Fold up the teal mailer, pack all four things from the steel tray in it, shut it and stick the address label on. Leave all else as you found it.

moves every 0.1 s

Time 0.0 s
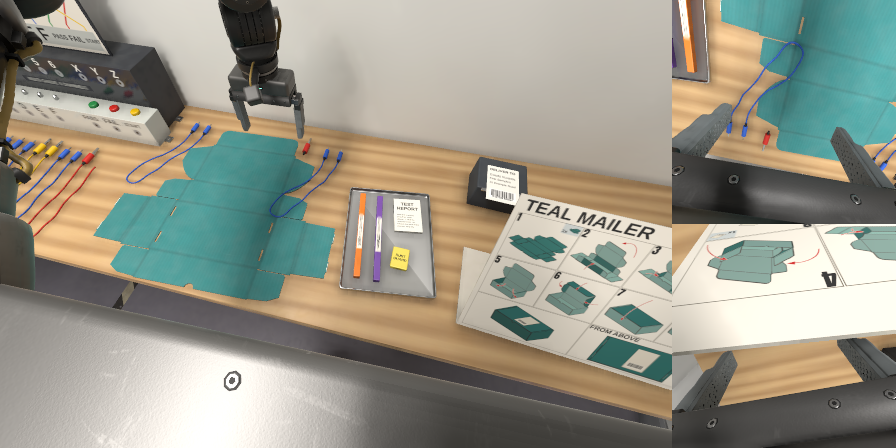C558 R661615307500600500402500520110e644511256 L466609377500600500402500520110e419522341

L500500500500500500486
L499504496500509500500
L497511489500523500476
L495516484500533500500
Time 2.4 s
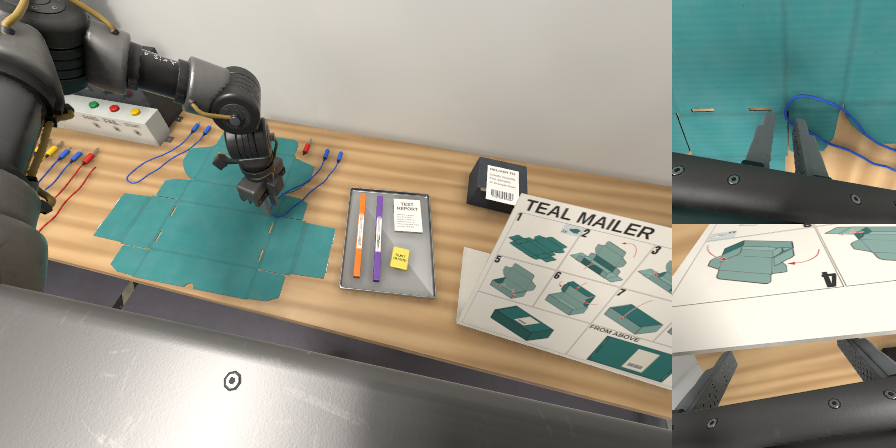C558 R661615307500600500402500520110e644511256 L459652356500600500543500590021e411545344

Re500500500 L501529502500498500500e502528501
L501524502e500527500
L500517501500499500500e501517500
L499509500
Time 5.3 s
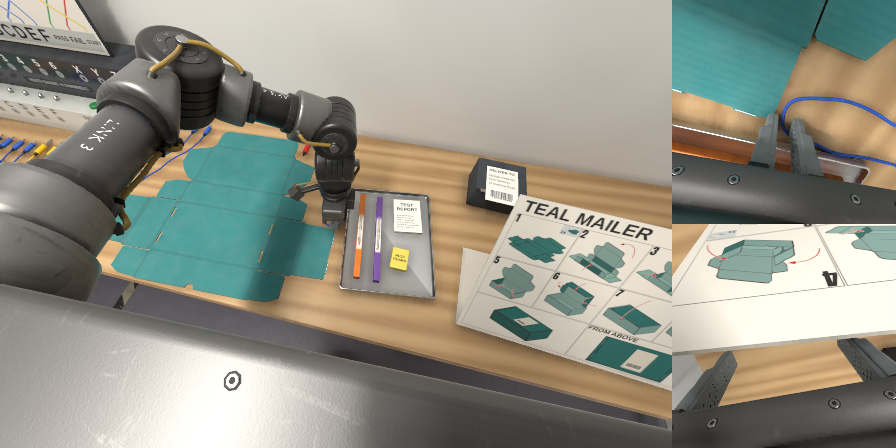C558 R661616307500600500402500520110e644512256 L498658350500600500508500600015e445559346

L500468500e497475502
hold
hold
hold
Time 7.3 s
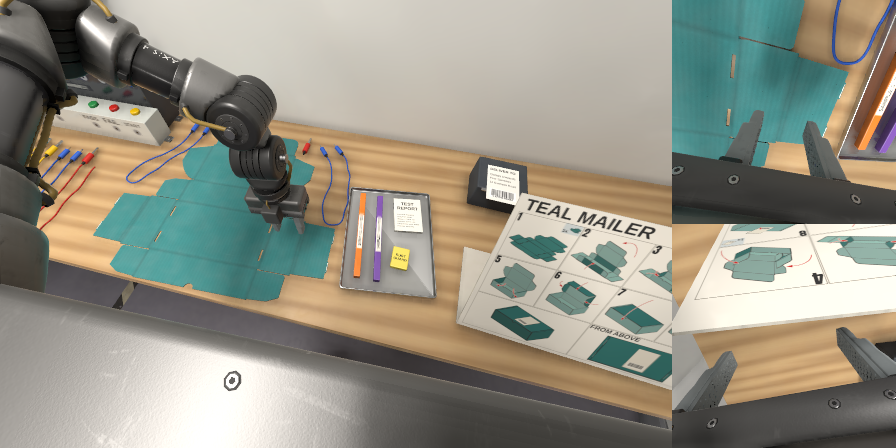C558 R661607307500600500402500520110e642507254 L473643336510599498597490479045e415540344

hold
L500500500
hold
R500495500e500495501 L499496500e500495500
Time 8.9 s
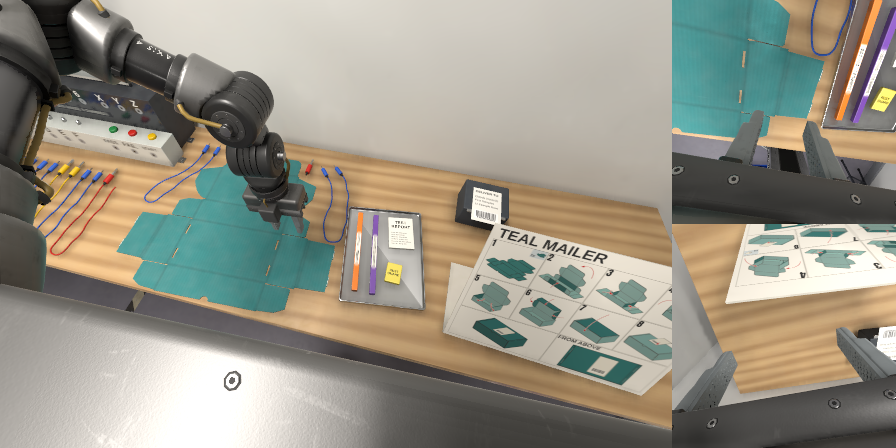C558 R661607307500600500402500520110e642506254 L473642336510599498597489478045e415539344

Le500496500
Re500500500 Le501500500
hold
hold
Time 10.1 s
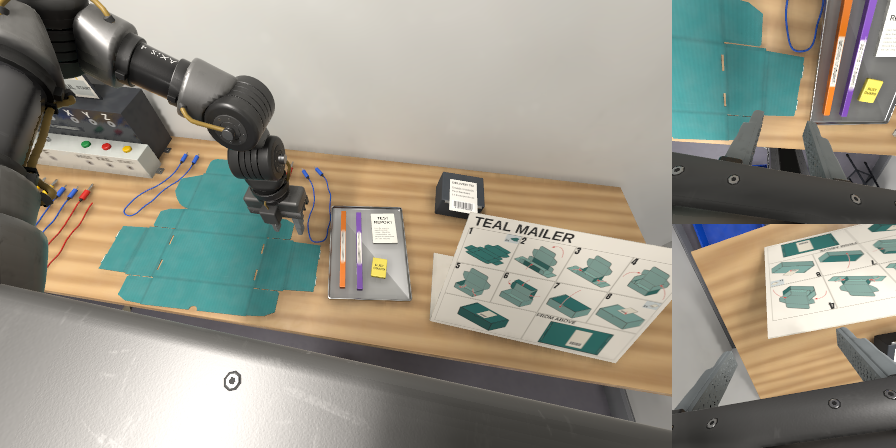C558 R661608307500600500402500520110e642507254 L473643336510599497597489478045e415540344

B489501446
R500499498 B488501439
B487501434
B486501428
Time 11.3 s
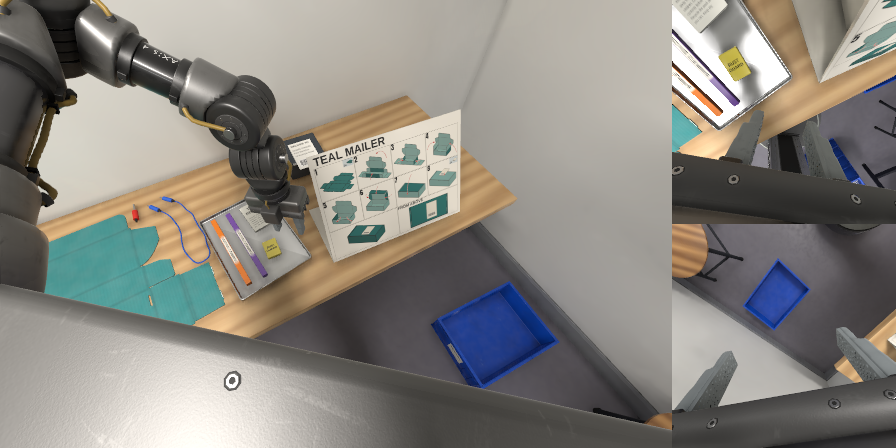C558 R661608306500600500402500520110e643507248 L473643336510599497597489477045e419540346

B484501419
R499499500 B484501422
B485501424
B486501427
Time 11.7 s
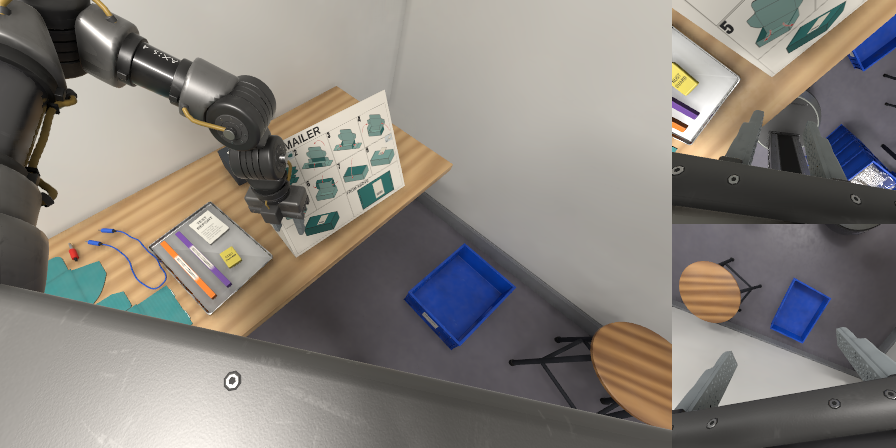C558 R661608307500600500402500520110e643507249 L473643336510599497597490477045e419540346

B487501434
L499500500 B488501439
R499500501 B489501446
B491501454
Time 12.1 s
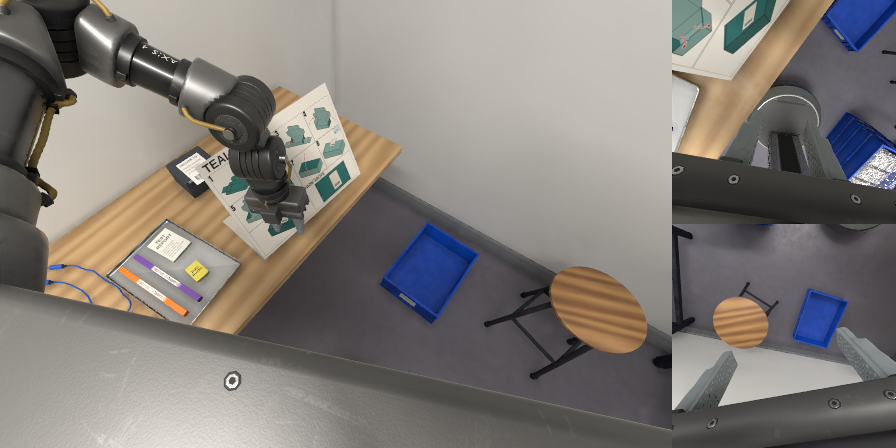C558 R661608307500600500402500520110e642507254 L473643336510599497597490477045e415540344

R498499501 B492501460
B494501467
R499500502 L499500501 B495501476
L499500501500499500500 B497500484
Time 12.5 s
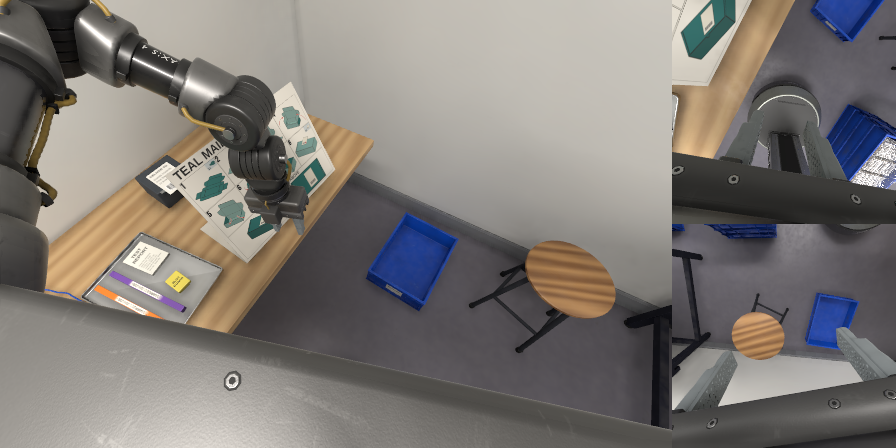C558 R661608307500600500402500520110e642507254 L473643336510599497597490477045e415540344

R499499502 L498500500 B499500492
B497500498
B490500500
R499500499 B480500500
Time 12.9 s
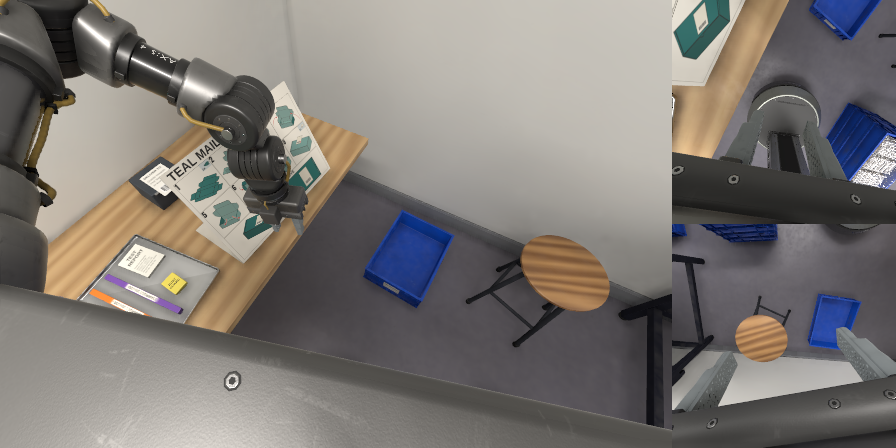C558 R661608307500600500402500520110e642507253 L473643335510599497597490478045e415540343

B470500500
B461500500
B452500500
B446500500
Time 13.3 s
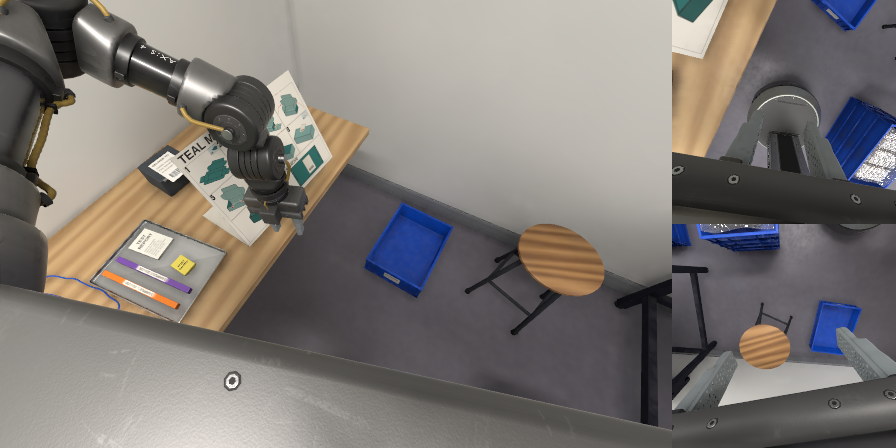C558 R661608307500600500402500520110e642507254 L473643335510599497597490478045e415540344

B441500500
B436500499
B432500499
B430500498
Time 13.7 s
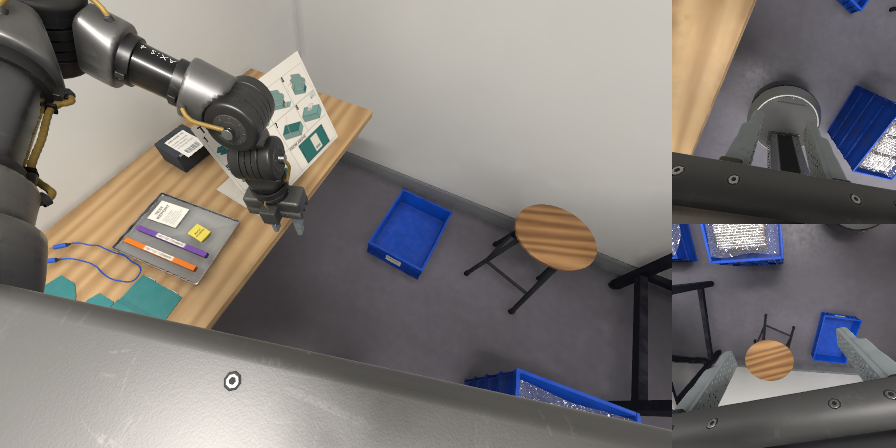C558 R661608307500600500402500520110e642507254 L473643335510599497597490478045e415540343

B429500498
B428500498
B431500498
B435500498
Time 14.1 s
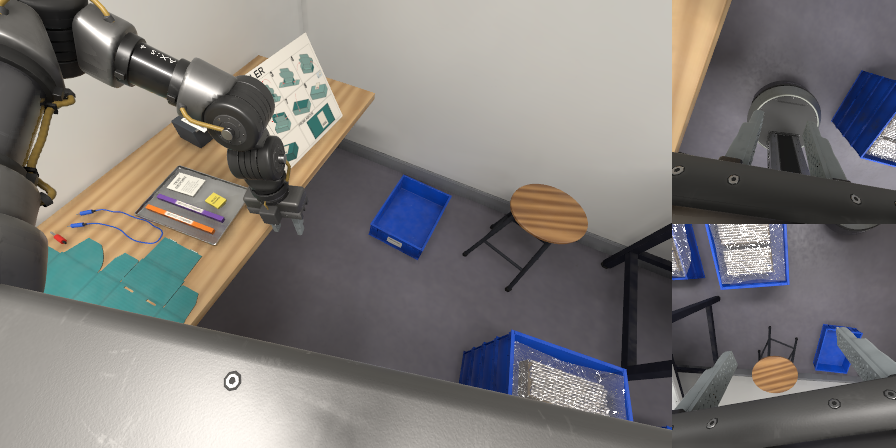C558 R661608307500600500402500520110e642507255 L473643336510599498597490478045e415540345

B439500498
B445500498
B454500498
B461500499
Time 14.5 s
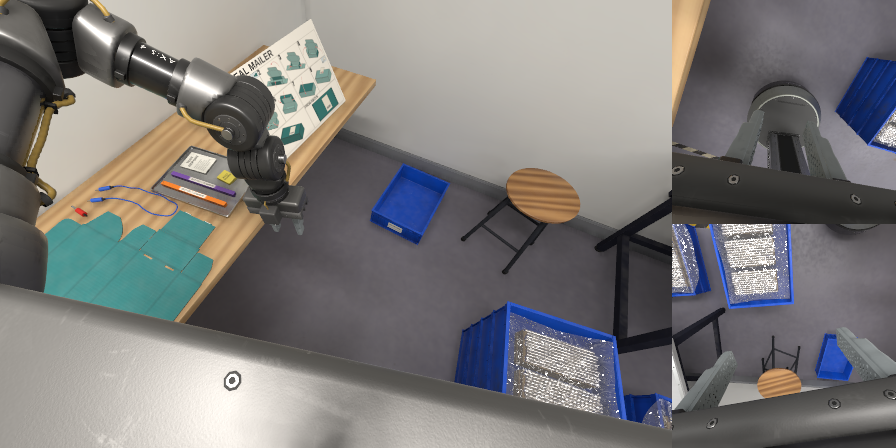C558 R661608308500600500402500520110e642507253 L473642336510599498597490478045e415540343

B471500499
B480500499
B489500500
B498500502
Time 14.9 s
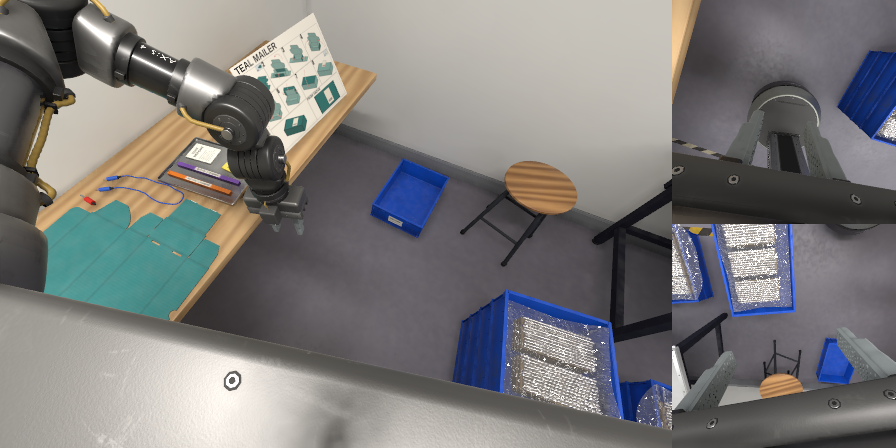C558 R661608307500600500402500520110e642507255 L473643336510599498597490478045e415540345

B502500507
B504500515
B506501524
R498499500 L498500500 B509501532
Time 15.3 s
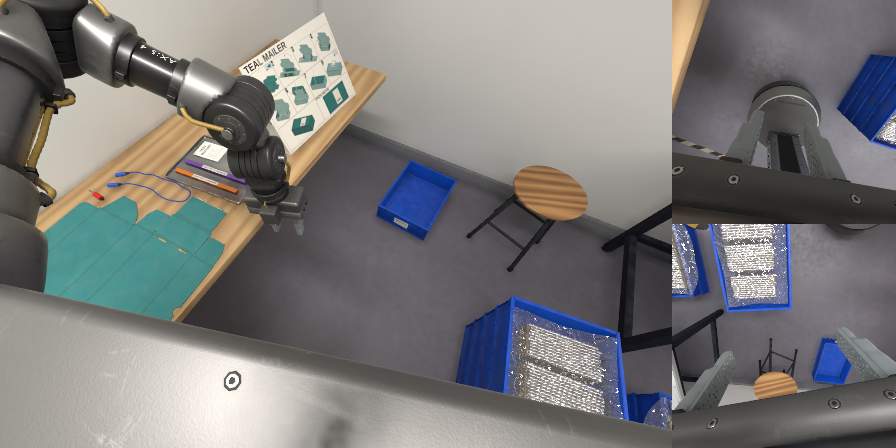C558 R661608307500600500402500520110e642507254 L473643336510599497597490478045e415540344

R498499501 B511501540
B512501546
B513501554
R499500502 B515501559
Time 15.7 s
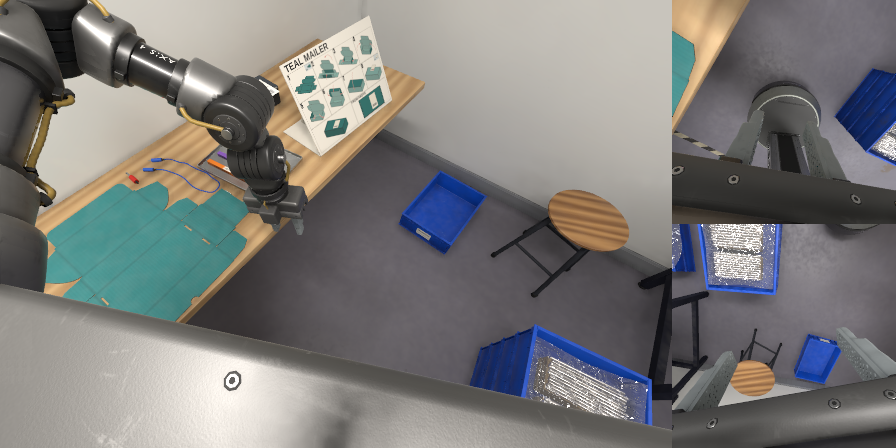C558 R661608307500600500402500520110e642507254 L473643336510599497597490478045e415540344

L499500499 B517501566
B518501570
L498500500 B519502575
R499499501 B519502577
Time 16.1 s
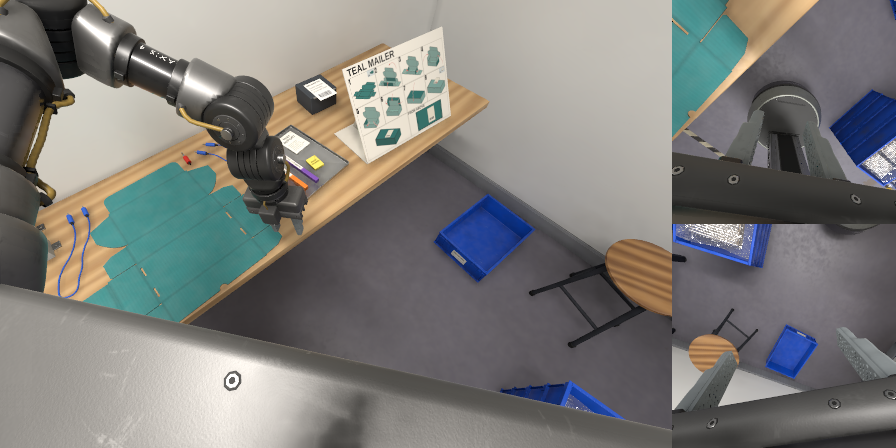C558 R661608308500600500402500520110e642507255 L472643336510599497597490478045e415540344

B520502581
B521502582
B521502583
B521502586
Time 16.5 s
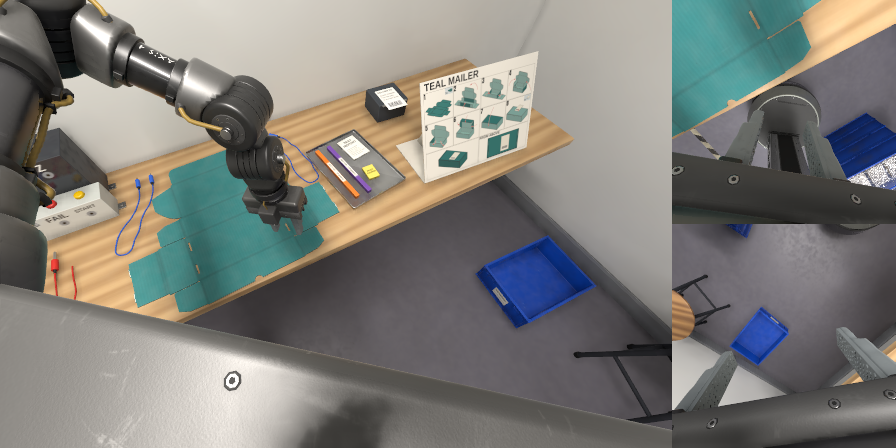C558 R661608308500600500402500520110e642507255 L472643336510599497597490478045e414540344

B521502586
B521502584
B521502583
B520502580
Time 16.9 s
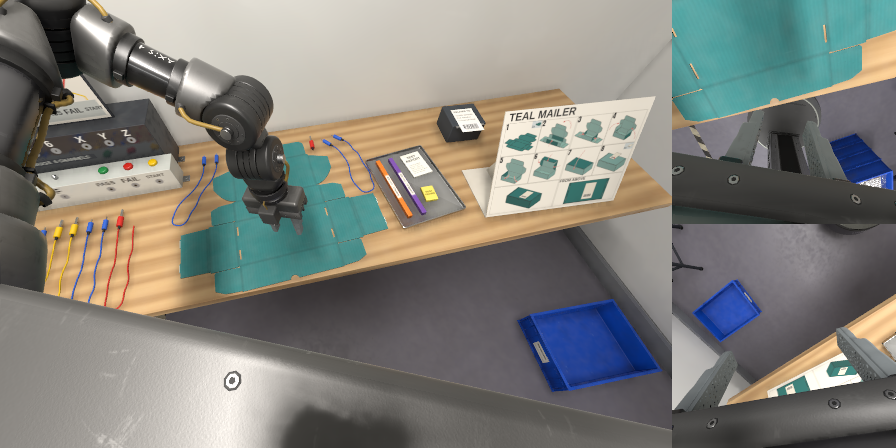C558 R661608308500600500402500520110e642507255 L472643335510599497597490478045e414540344

B519502576
B518502573
B517502566
B516502563
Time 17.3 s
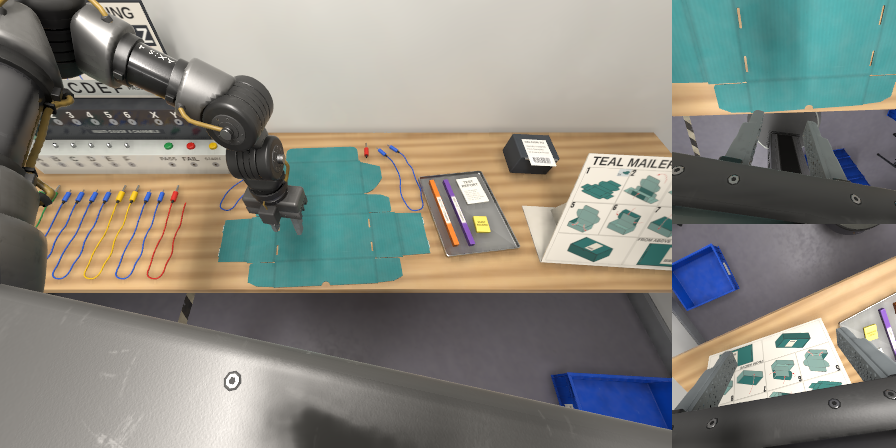C558 R661608308500600500402500520110e642507255 L472643335510599497597489478045e415540344

B514502556
B512501549
R500500498 B510501542
L501500499 B508501536
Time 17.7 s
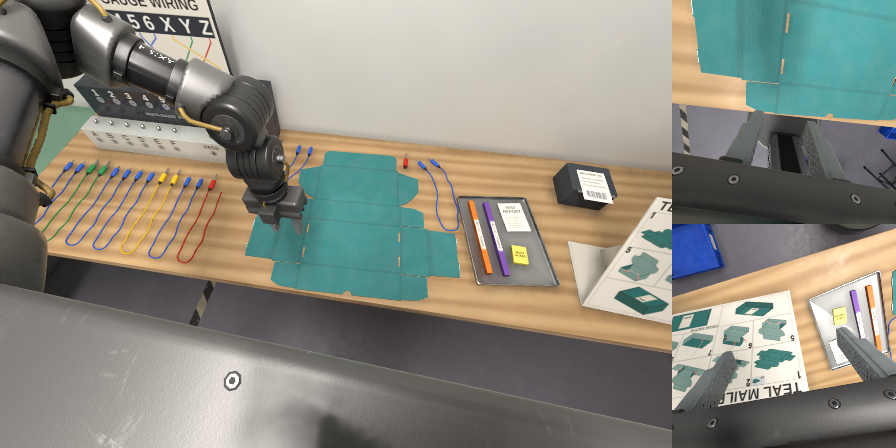C558 R661608308500600500402500520110e642507255 L472643335510599497597489478045e415540344

B506501529
R501499498 B505501521
B503501512
R501500498 L501499500
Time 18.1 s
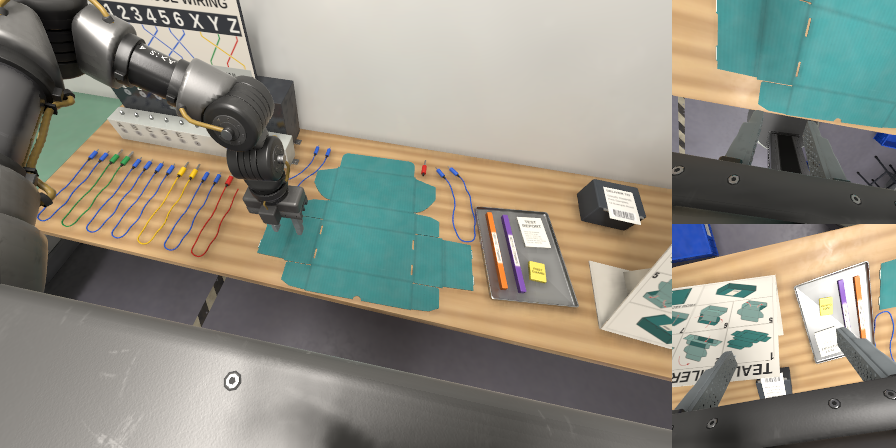C558 R661608307500600500402500520110e642507254 L473643336510599497597489478045e415540344

hold
hold
hold
hold
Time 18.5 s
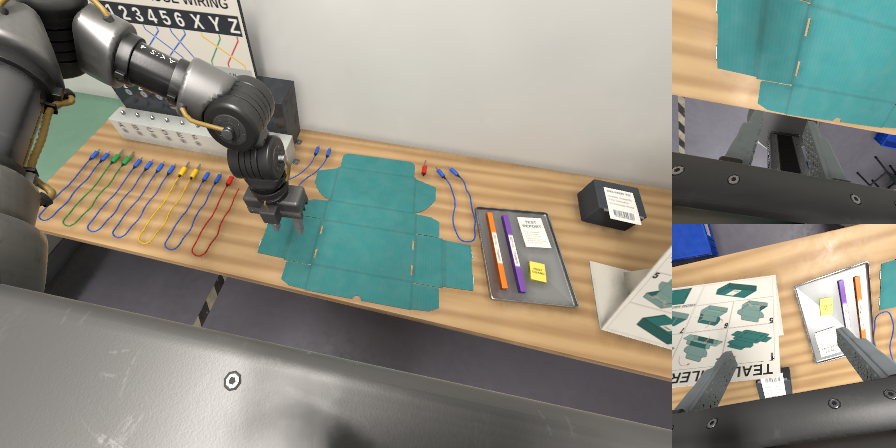C558 R661608307500600500402500520110e642507255 L473643336510599498597490478045e415540344

hold
hold
hold
hold
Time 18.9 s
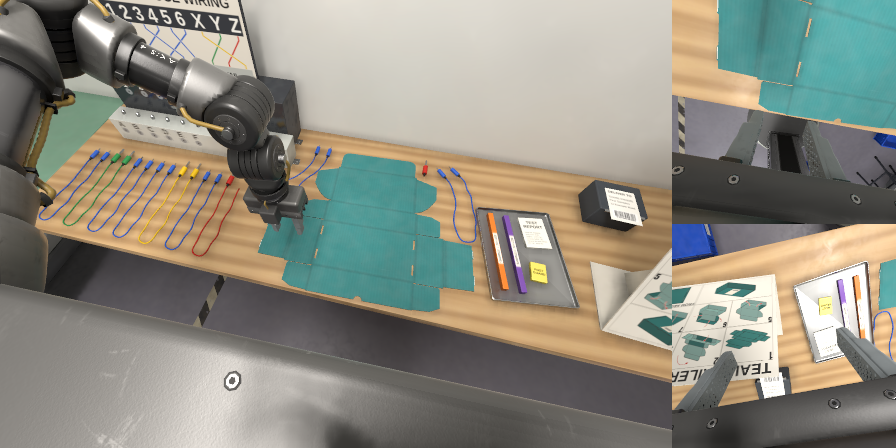C558 R661608307500600500402500520110e642507254 L473643336510599497597490478045e415540344

B500500500
R501500498
R504500495
R507500490501500500500
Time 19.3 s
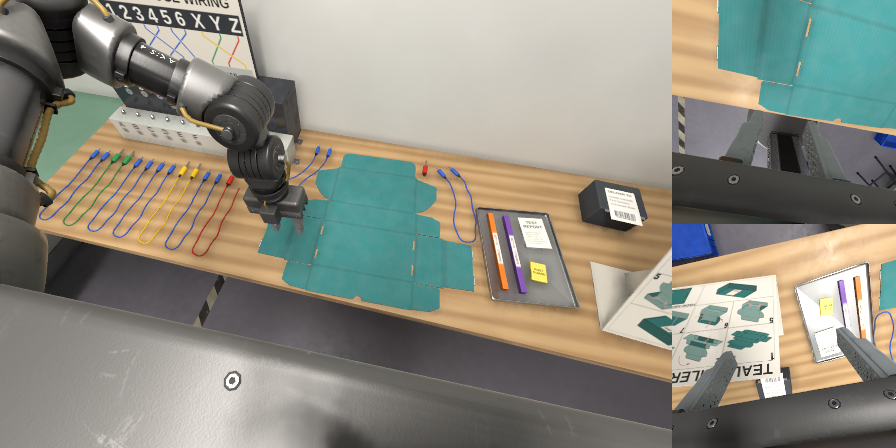C558 R662608306500600500402500520110e643507253 L473643336510599497597489478045e415540344

R510501485501499500500
R513503480502499500500
R514505476502499500500
R514507473502498501500
